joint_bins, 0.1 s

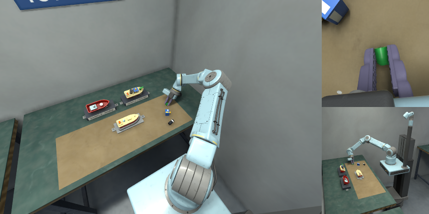R joints 57 72 45 76 -40 80 -156, 554 -235 17, -11 58 -81, 92 37 15, 14. Torso joints 527. Base. Camera 8 145 714, 58 -34 -74, -50 -86 0

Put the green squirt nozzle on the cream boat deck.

129 125 129 129 129 130 128 0 128 128 128 128
